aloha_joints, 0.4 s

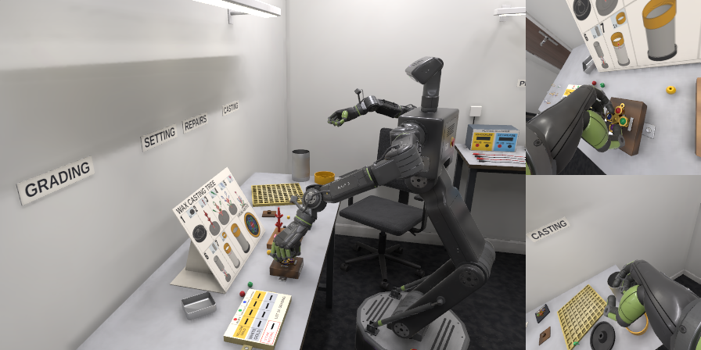R joints 79 56 -64 125 52 -60 114, 508 -96 320, 28 77 -57, 94 -35 -1, 8, tips 18 30 106, 18 64 107, 6 43 74, -10 40 66, -21 39 59. L joints 80 111 -108 89 57 -40 64, 230 734 39, -2 -1 -100, -44 -90 1, 15, tips 18 -22 109, 18 -61 110, 7 -44 66, -10 -42 59, -21 -40 54. Torso joints 451. Base. Camera -376 1607 697, 59 -74 -32, -79 -61 -3
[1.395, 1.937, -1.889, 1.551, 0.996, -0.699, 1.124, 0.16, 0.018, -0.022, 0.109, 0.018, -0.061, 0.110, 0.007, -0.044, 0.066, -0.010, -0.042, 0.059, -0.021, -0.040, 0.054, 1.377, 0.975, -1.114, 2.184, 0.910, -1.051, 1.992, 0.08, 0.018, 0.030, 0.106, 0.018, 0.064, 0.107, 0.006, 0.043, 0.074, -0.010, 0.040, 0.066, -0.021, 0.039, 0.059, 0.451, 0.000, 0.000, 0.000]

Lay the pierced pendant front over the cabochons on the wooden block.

[1.395, 1.936, -1.894, 1.549, 0.994, -0.695, 1.127, 0.28, 0.016, -0.017, 0.108, 0.016, -0.077, 0.108, 0.006, -0.044, 0.075, -0.010, -0.041, 0.065, -0.022, -0.039, 0.059, 1.377, 0.974, -1.114, 2.184, 0.910, -1.051, 1.992, 0.08, 0.018, 0.030, 0.106, 0.018, 0.063, 0.107, 0.006, 0.043, 0.074, -0.010, 0.040, 0.066, -0.021, 0.039, 0.059, 0.451, 0.000, 0.000, 0.000]
